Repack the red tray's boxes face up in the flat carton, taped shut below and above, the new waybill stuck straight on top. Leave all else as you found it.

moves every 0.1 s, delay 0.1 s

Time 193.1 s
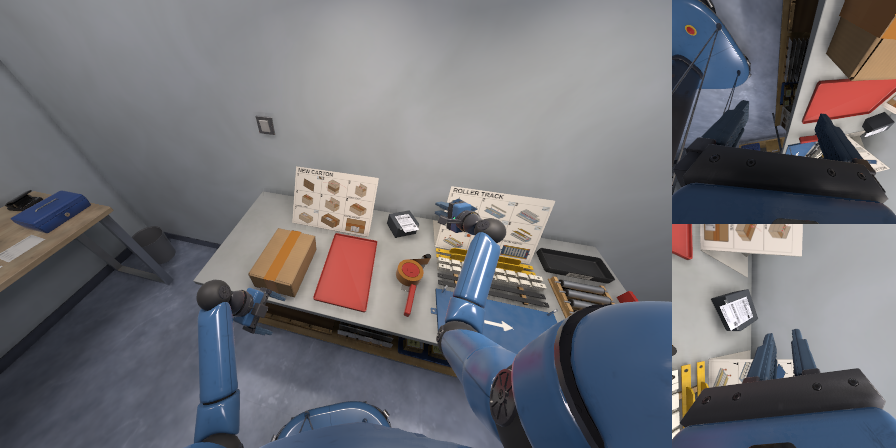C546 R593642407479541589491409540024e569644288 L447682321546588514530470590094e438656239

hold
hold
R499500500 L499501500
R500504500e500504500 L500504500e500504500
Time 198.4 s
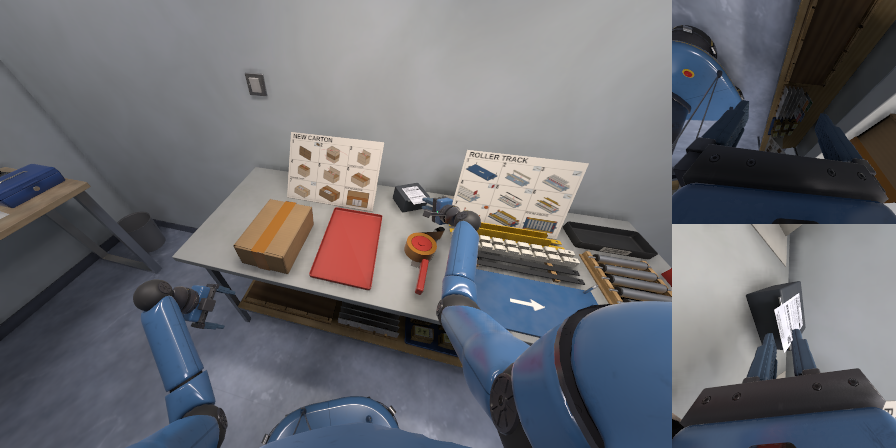C546 R588654428478541589490409539024e570636302 L405681326537590523514470594094e427654250

R496506513
hold
R500499499
hold
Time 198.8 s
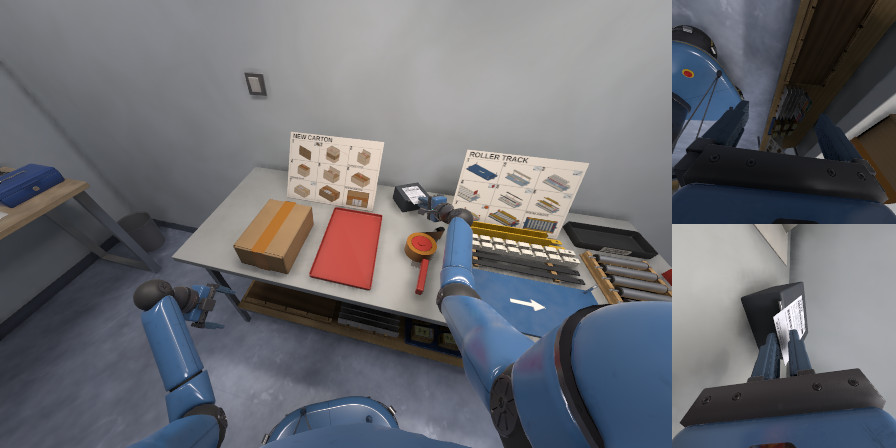C546 R587656433478540589490409539010e570631307 L405681326537590523514470594094e427654250

hold
R500506499
R501496499
R501480497
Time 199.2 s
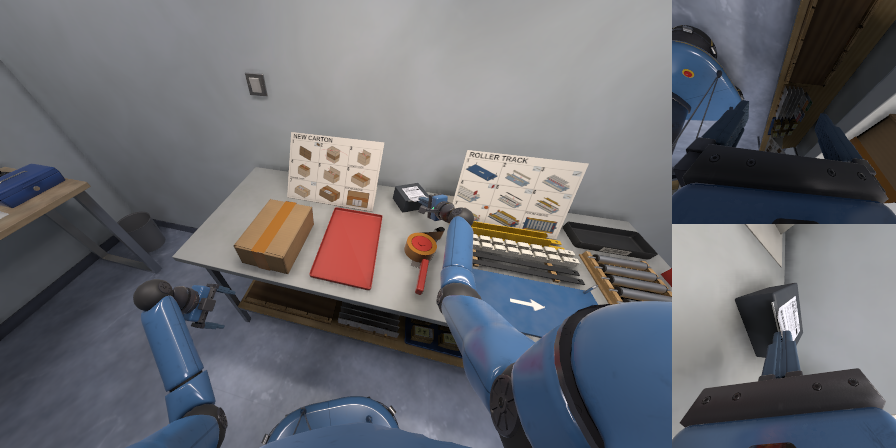C546 R587654434478539589490408538000e570631307 L405682326537590523514470594094e427654250

R501460489
R497450481
R481456479500504499500
R462467481500507499500
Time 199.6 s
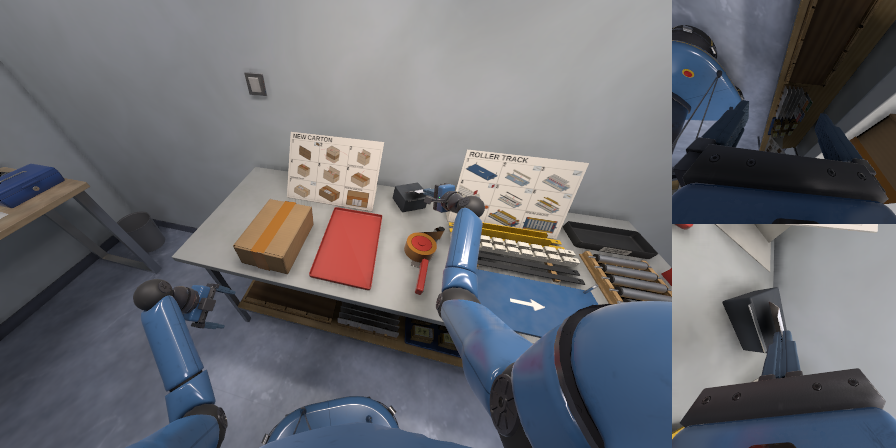C546 R586637428479540589490408539000e570633305 L405681326537590523514470594094e426654250

R449480483500508499500
R444487484500507499500
R442491484500505500500
R442493483500503500500
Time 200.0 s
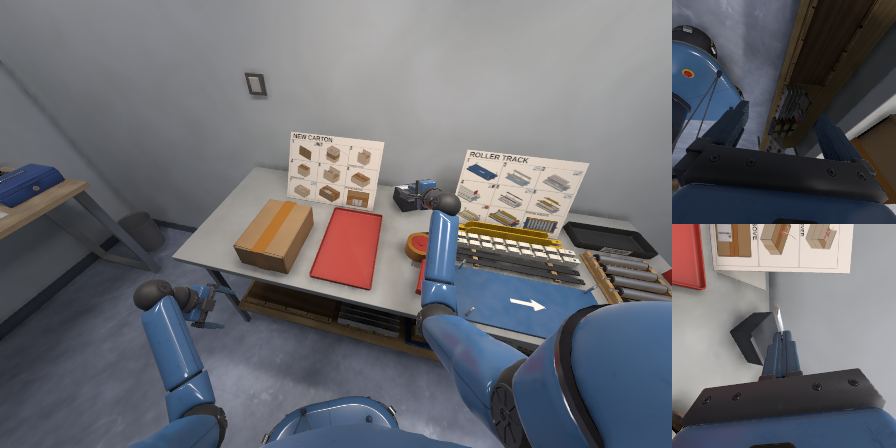C546 R564629420490541591493409540000e558641298 L405682326537590523514470594094e427654249

R442495483499502501500
R442496483499502501500
R442497483499503501500
R442497483499503501500
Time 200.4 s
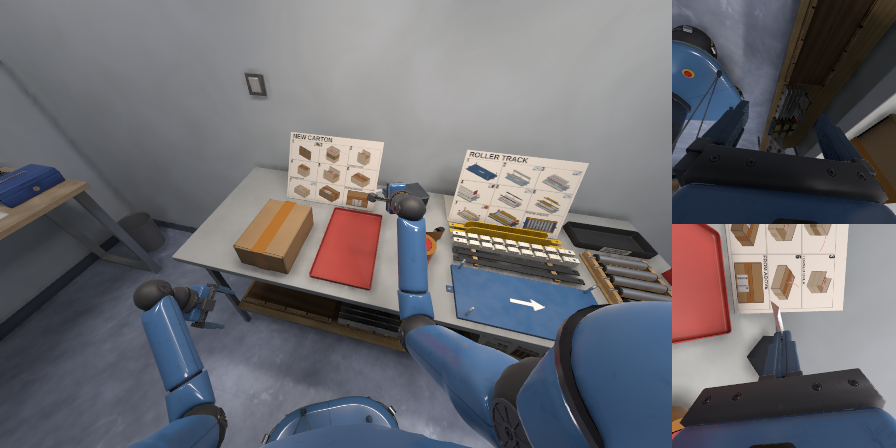C546 R539627413493542591496409542000e546645293 L405681326537590523514470594094e426654250

R442496483499502501500
R443496483499502501500
R443496483499502501500
R442496483499502501500
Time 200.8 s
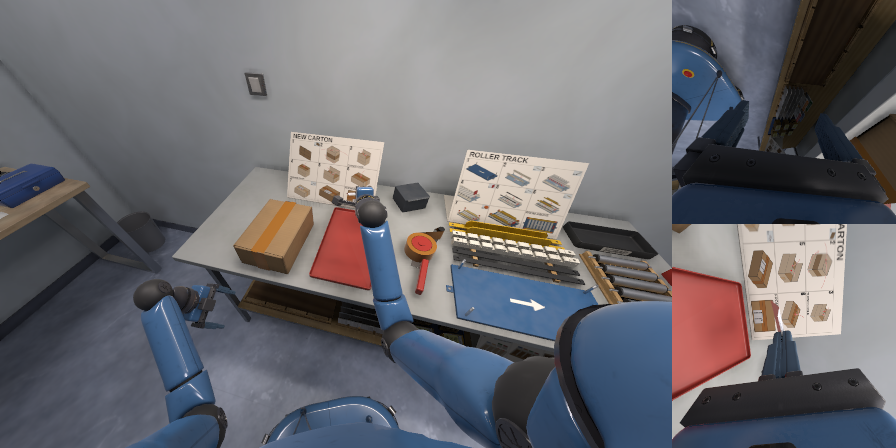C546 R513626405496543590499410543000e535646290 L405681326537590523514470594094e427654250

R442496483498502500500
R443497483498502500500
R443497483499503501500
R443498482499504501500
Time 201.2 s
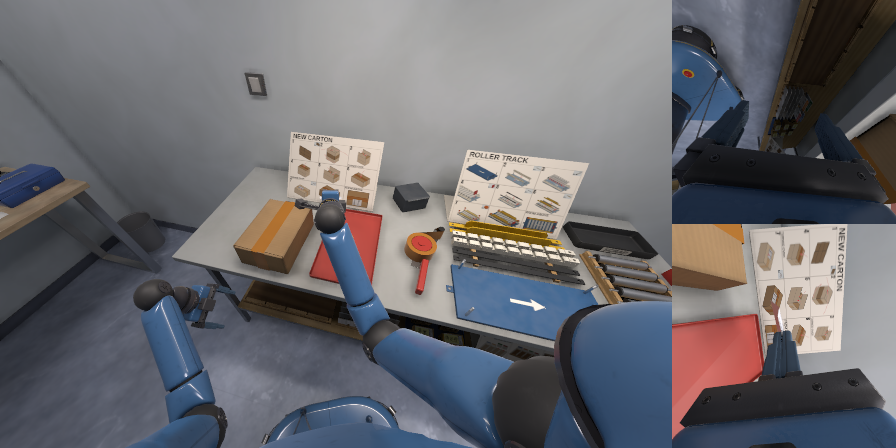C546 R488624398499545589501411545000e523644289 L405682326537590523514470594094e427654250

R444501481499506500500
R446505481499509500500
R449508481500512499500
R454510481500514499500
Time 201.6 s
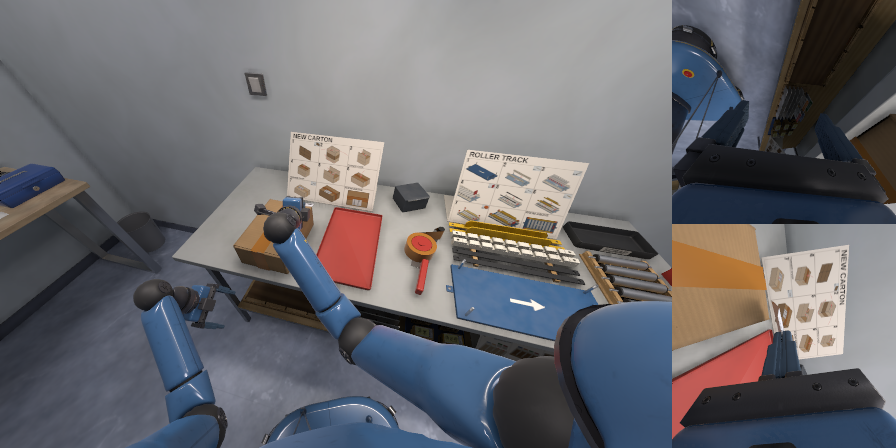C546 R463625390510546588507411546000e509638288 L405681326537590523514470594094e427654250

R463510483500513499500
R473508486500511499500
R486504492
hold
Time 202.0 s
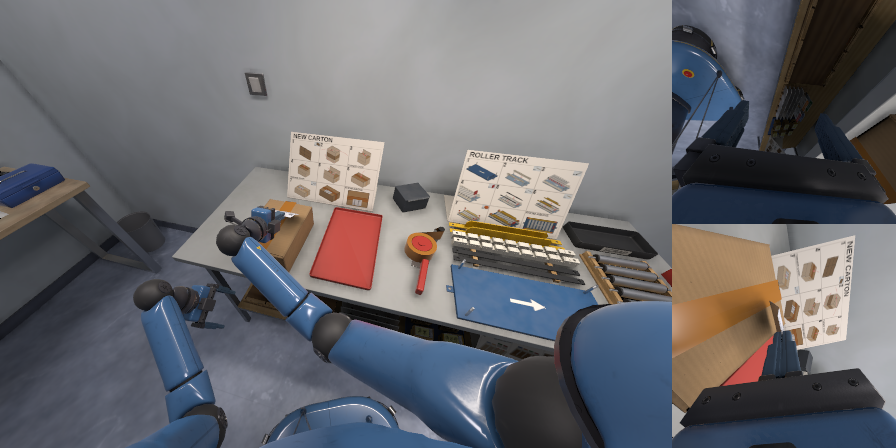C546 R449629383526545585513411543000e495630288 L406682326537590523514470594094e427654250

R501500500500500500500
hold
hold
R501511501
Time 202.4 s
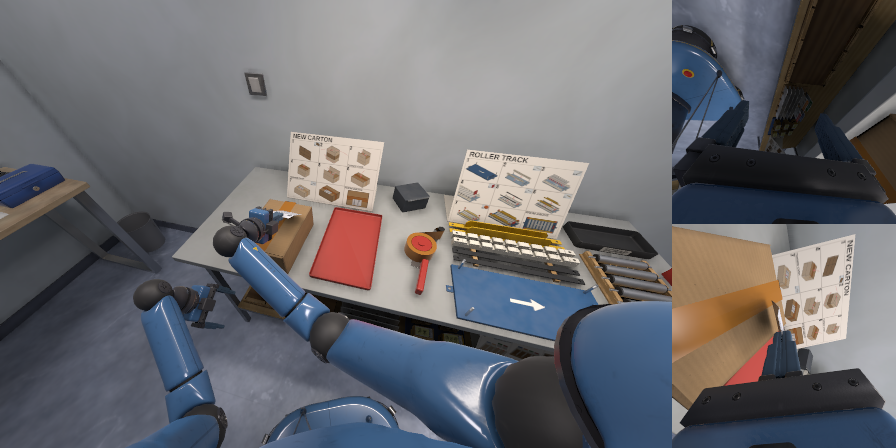C546 R448629383527545585513411543000e493629288 L405681326537590523514470594094e426654250

R501521501
R501521498
R499516495
R498515493
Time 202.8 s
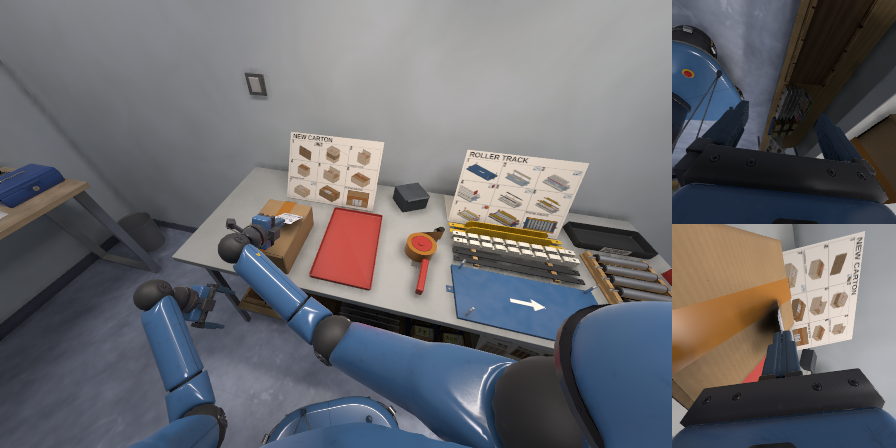C546 R449637382527545585513411543000e495631286 L405682326537590523514470594094e427654249

R498515493
R498514494
R499512495
R499510496
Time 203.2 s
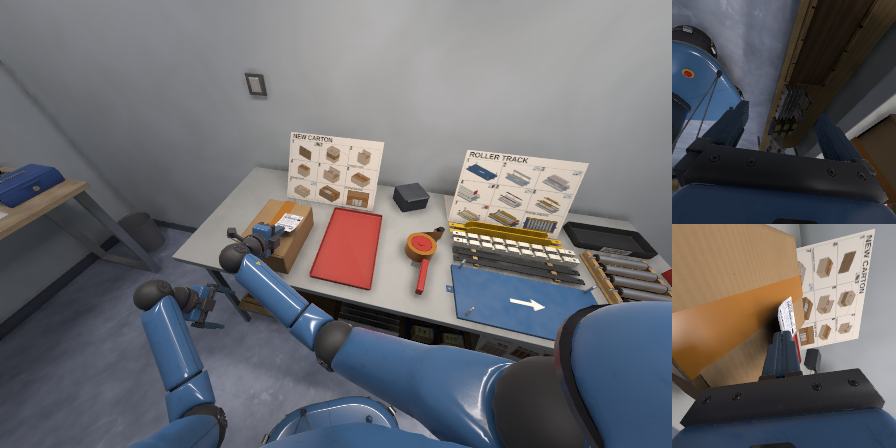C546 R448643380527545585513411543000e496633284 L405682326537590523514470594094e427654250

R499507497500500500510
R499502497500500500508
hold
R500498498
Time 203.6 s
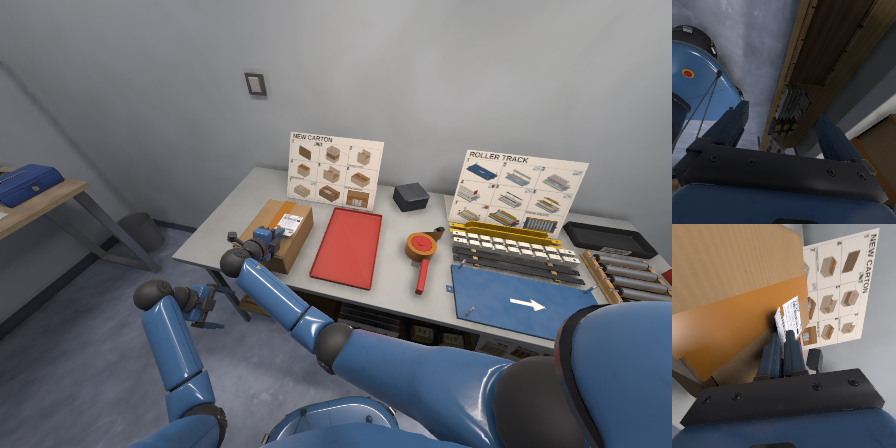C546 R447646379527545585513411543010e496633283 L405682326537590523514470594094e427654249

R500498498
R499499495
R497499490
R495497484
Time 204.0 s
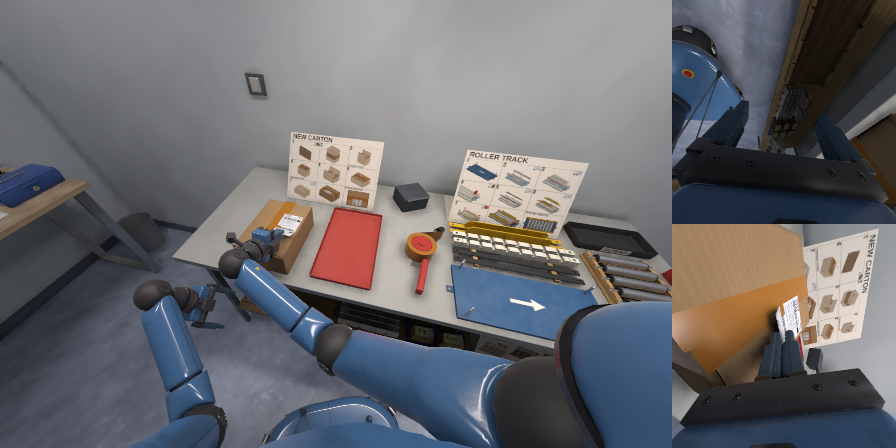C546 R447645377527545585513411543007e496634283 L405682326537590523514470594094e427654250

R495496483498500501500
R498493493492499505500
R502491505485497509500
R504491513479496513500
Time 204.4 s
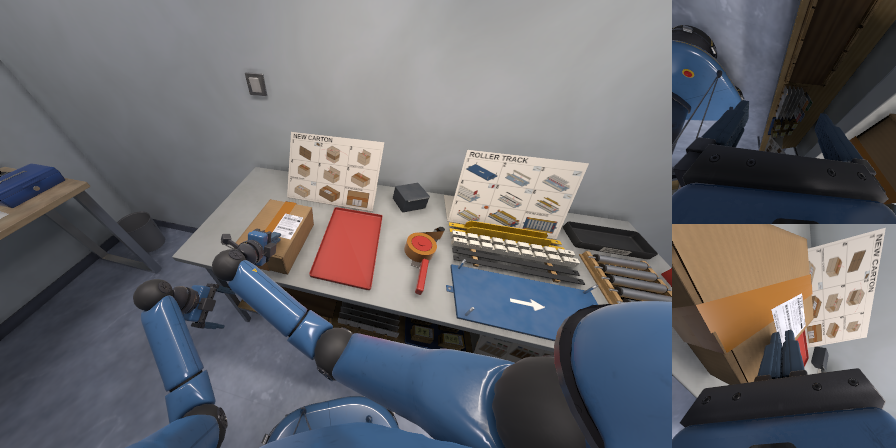C546 R446643373523553582517415550007e496634282 L406681326537590523514470594094e427654250

R505493515474496516500
R505496517473496517500
R505500518473495517500
R506503518473495517500
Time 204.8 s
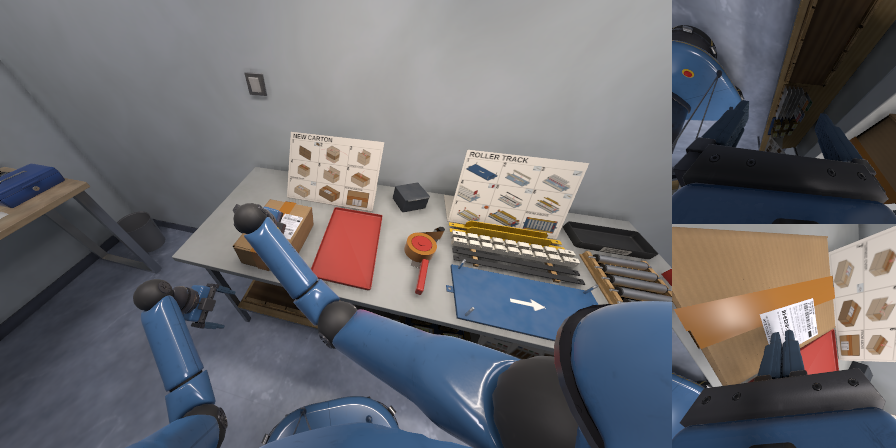C546 R448641380502583556530446579007e497628294 L405682326537590523514470594094e427654250

R506504518473495517500
R506506517474495516500
R505508515477495514500
R504515509485497509500
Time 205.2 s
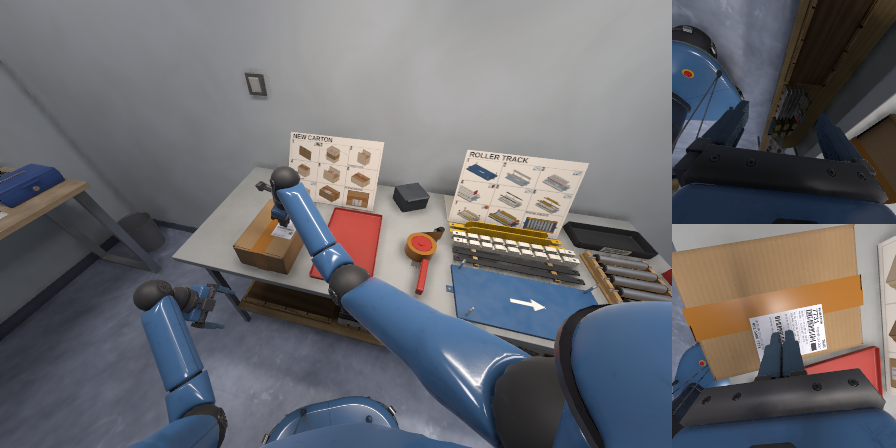C546 R450643387477595520531488594007e503616311 L405681326537590523514470594094e427654249

R502520504493499505500
R500514500
R500504500
R500499500
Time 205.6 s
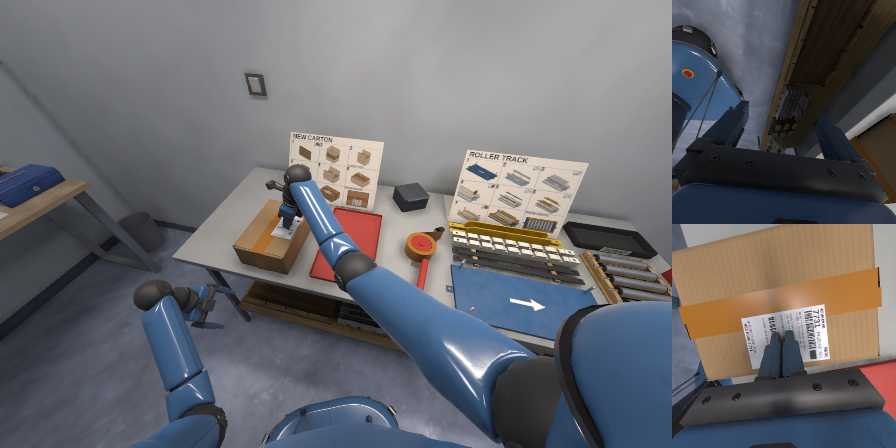C546 R451648389470595510529499596007e507612317 L405681326537590524514470594094e426654250

R500494500499500500540
R500493500500500500540
R500495500500501500540
R500497499500500500540
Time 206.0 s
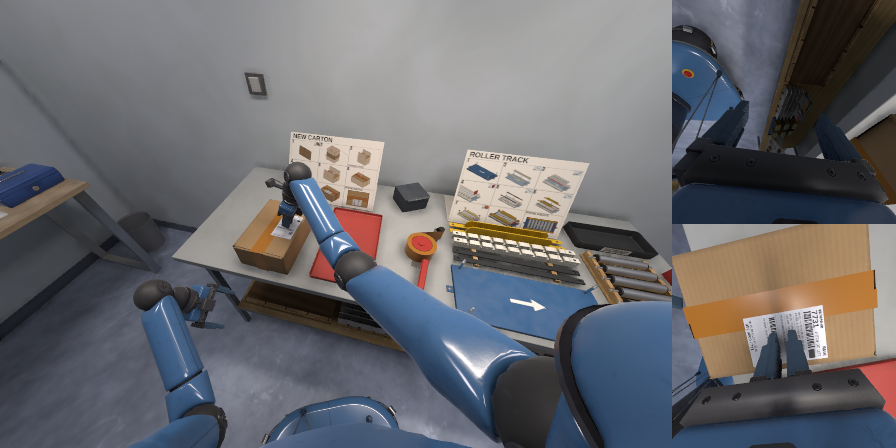C546 R451646389470595509529500596021e507611316 L405682326537590523514470594094e427654249

R500499500500500500538
R500503500
R500506500
R500508500
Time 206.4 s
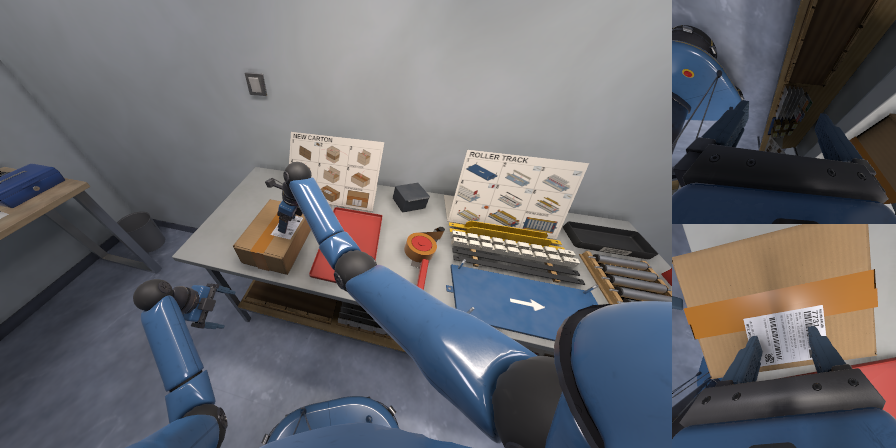C546 R451647389470595509530500595066e507611317 L405681326537590523514470594094e427654250

R501508500
R501505499
hold
hold
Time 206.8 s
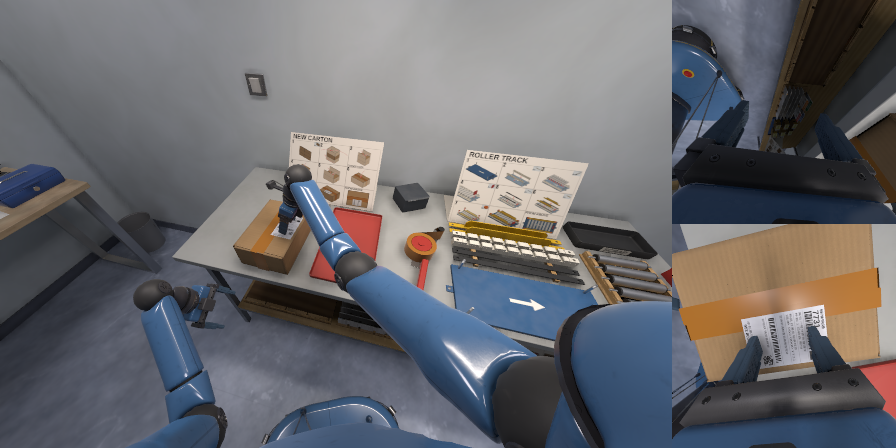C546 R451648390470595510530500595066e507612317 L405681326537590524514469594094e427654250

R501491499500500499529
R504476499
R515464498
R530465496
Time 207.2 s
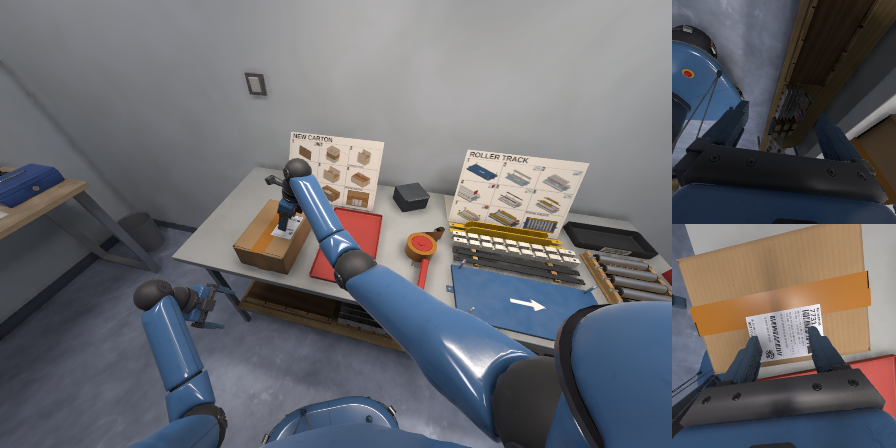C546 R452641389471595510530500595066e507611317 L406682326537590523514470594094e427654249

R543477494
R551490493500500501500
R550496494504501503500
R543497494509502505500
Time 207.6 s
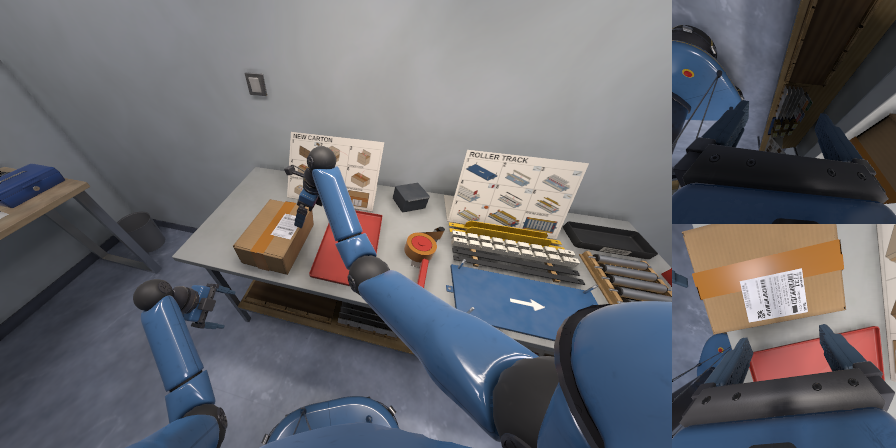C546 R471633387469594511531498595094e515617317 L405681326537590523514470594094e427654250

R533498495509502505500
R524499496506501503500
R512499498
R504500500
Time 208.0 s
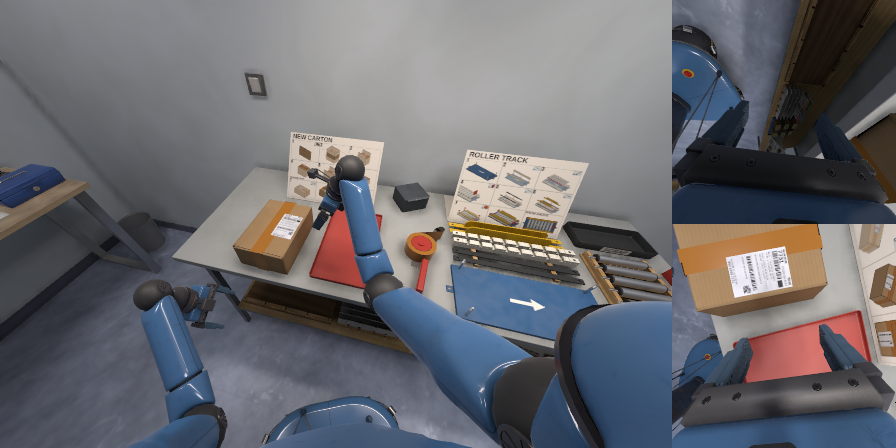C546 R484632385464590523533490594094e525628312 L405681326537590523514470594094e426654250

hold
hold
hold
hold
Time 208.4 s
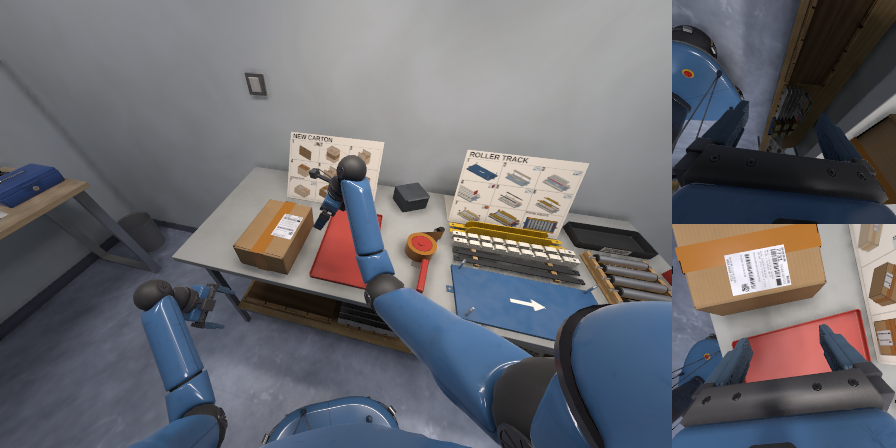C546 R484632385464591522533490594094e525628311 L405682326537590523514470594094e427654249

hold
hold
hold
hold
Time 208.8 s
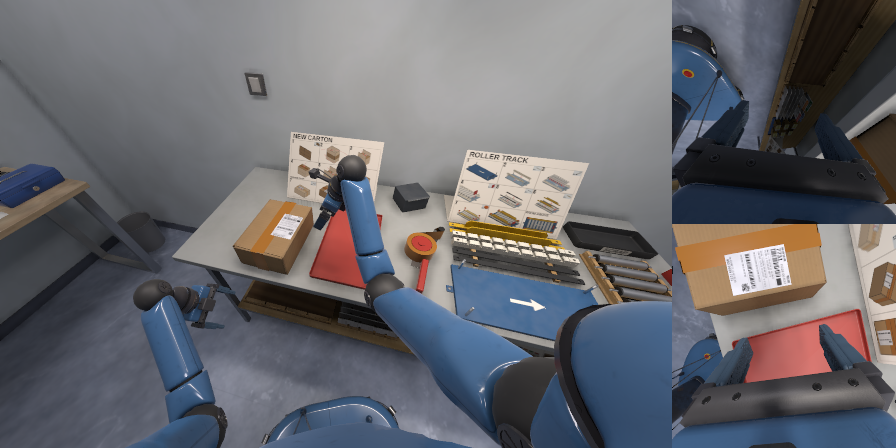C546 R484632385464591522533490594094e525628312 L405682326537590523514470594094e427654250

hold
hold
hold
hold
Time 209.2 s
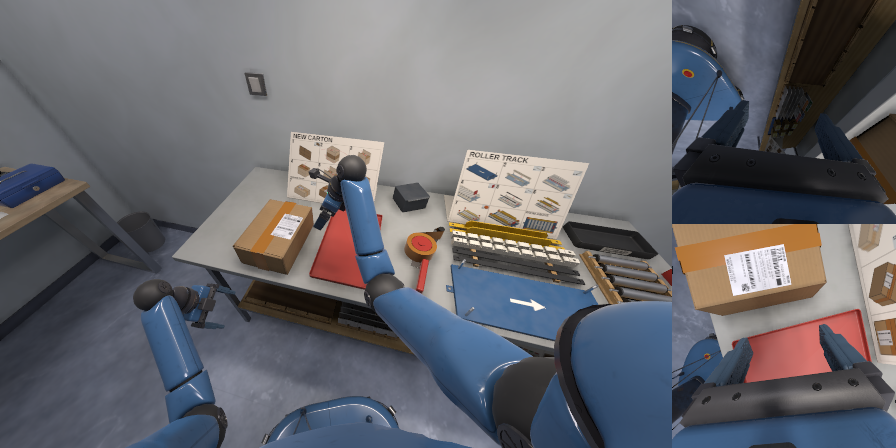C546 R484632385464591522533490594094e525628312 L405682326537590523514470594094e427654249

done
